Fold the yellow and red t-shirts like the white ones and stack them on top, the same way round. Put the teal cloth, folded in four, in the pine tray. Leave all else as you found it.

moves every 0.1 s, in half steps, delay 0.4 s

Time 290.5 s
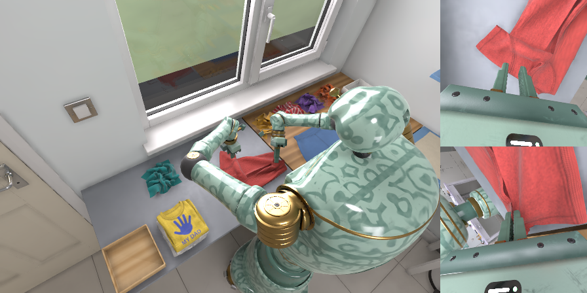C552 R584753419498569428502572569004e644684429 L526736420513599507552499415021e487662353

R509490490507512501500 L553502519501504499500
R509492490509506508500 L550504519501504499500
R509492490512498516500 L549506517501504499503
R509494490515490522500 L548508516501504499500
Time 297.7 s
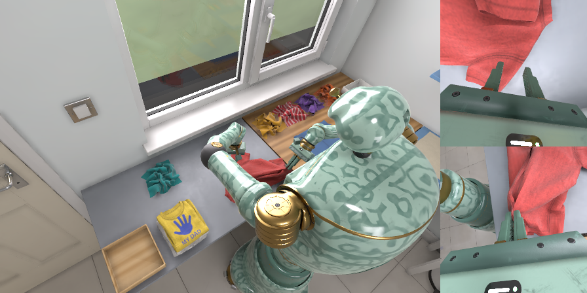C552 R595746406451576459445509583004e687676415 L527753422500600500400500502039e502663363

L507528501501500501500
L507528498
L506520500
L503512500
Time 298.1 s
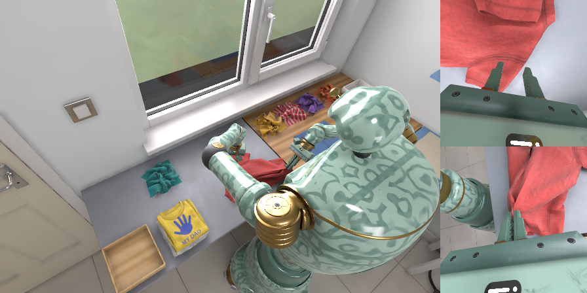C552 R595746406451576459445509583004e687676415 L527755422500600500400500502039e503664363

hold
hold
hold
hold
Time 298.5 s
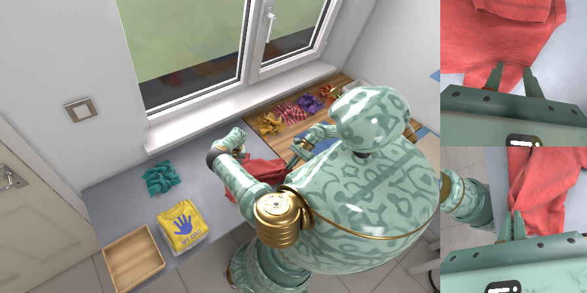C552 R595746406451576459445509583004e687676415 L528761422500600500400500502039e506668363

L499502499
L500504500
L501506499
L501506499
L501506499
L501508499
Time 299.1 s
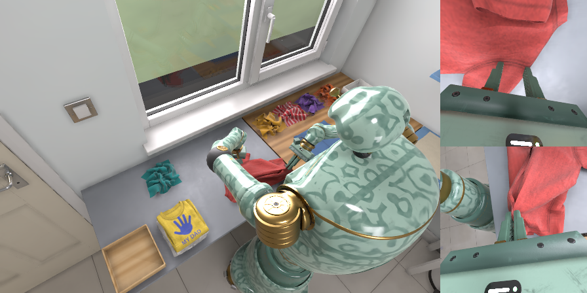C552 R595746406451576459445509583004e687676415 L528761422500600500400500502039e507668364

hold
L501506499500500500497
hold
L503506497499500501495
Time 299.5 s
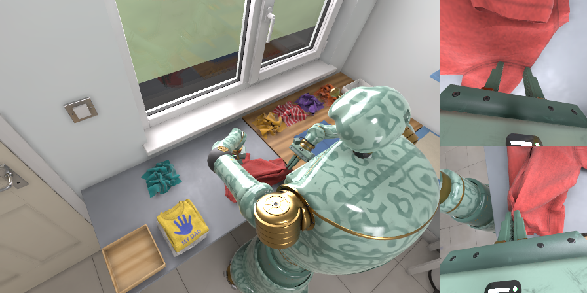C552 R595746405451576459445509583004e687676415 L528762422500600501400500502039e507669363

R500498500 L504506498
L504506498500500500496
L504506498
L504506498501500501497
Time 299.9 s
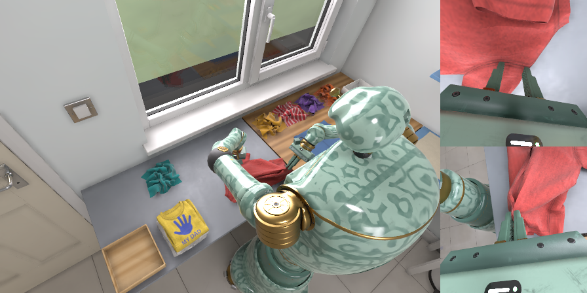C552 R595746405451576459445509583004e687676415 L529762422500600501400500502032e507669363

L506506497
L504506498499500501496
L507506498
L506506497500500500496
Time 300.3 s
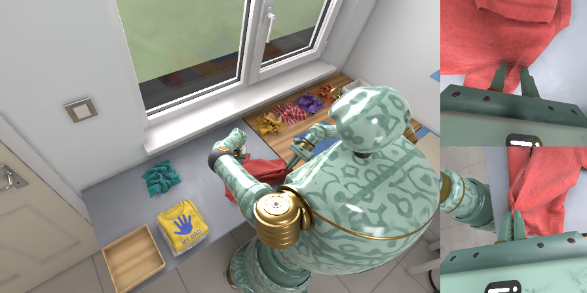C552 R595745405451576459445509583004e687676415 L530762422501600500400501502025e508669364

L506506497
L504506498500500500496
L506506497
L506506497500500500497
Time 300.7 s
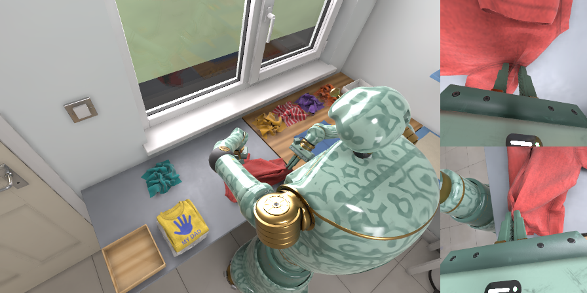C552 R595745405451576459445509583004e687676415 L531762422500600500400500502017e509669364

L506506497
L504506498499502501495
L507506498499502501495
L507506498500500500500
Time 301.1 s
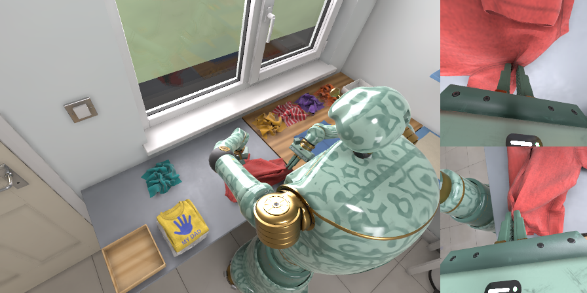C552 R595745405451576459445509583004e687676415 L532762422500600501400500502010e509669364

hold
L503504497
L503504497500500500490
hold
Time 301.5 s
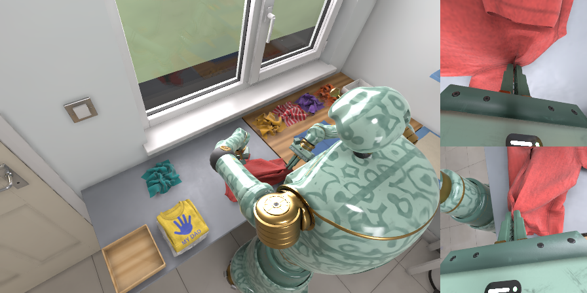C552 R595745405451576459445509583004e687676415 L532762422499600500400499502004e509669364

hold
hold
R498500509503498500500 L496498496499496499500
R494502519504496501500 L488490495499490499500
R488502525506494500500 L481486494499486499500
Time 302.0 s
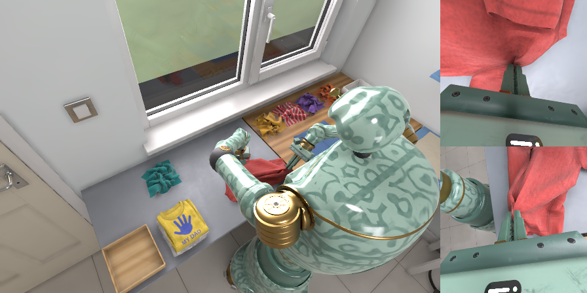C552 R595745406451576459445509583004e687676415 L533762422500600501400500502004e509669364

R487500529507492498500 L478484491500484500500
R486500530507492498500 L478490491499482501500
R485500535508492497500 L477494490499480501500
R481500539510490498500 L475498488500478500500
R476500541510490498500 L474500487500476500500
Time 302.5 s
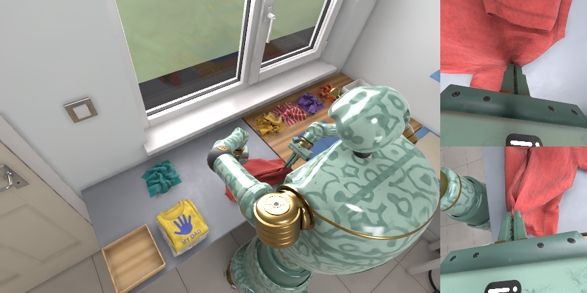C552 R594746409452577459443507582004e685677416 L531761421500600500400500496004e506668364

R475502542511490497500 L475500486500474500500
R472500545513490498500 L477500484500474500500
R468500547513488498500 L474500484500472500500
R467500545513488498500 L475500483500472500500
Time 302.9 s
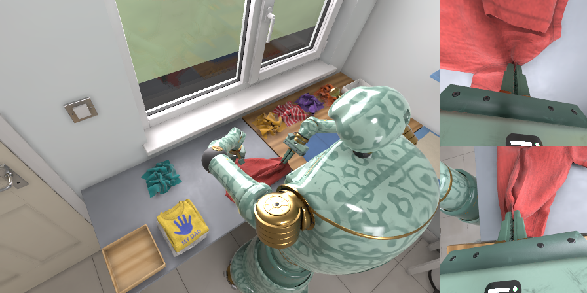C552 R590746416455580461437503578004e680678419 L526759419500600500402500482004e502667362

R464500546514488496500 L475500480500470500500
R461502546515488498500 L478498480500468500500
R458502546515488498500 L479500478499468501500
R457500545515488498500 L480500477499468501500
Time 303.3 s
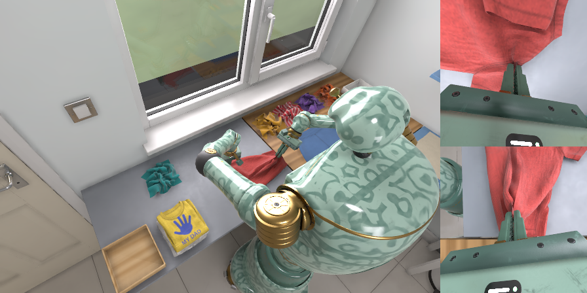C552 R584746425460584464431498573004e672680423 L521759416500600500407500464004e497667358

R454500545517488496500 L483500477500468500500
R451500542517488496500 L485498478500468500500
R448500539518488498500 L489498476500466500500
R449502535518488498500 L492500476500466500500
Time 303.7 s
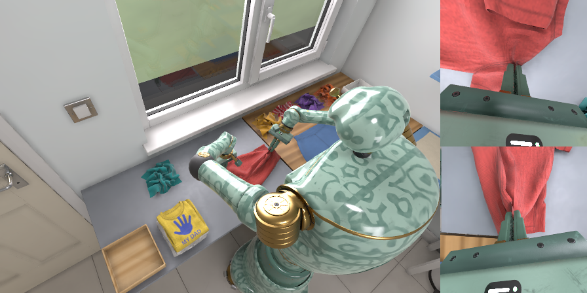C552 R576747435464588469425492565004e661680428 L516759412500600500417500444004e492667355

R449502532517488499500 L493500475500468500500
R448500531517488499500 L494500473500468500500
R448500528518488498500 L497498476500468500500
R446500524518488498500 L500500476499468501500
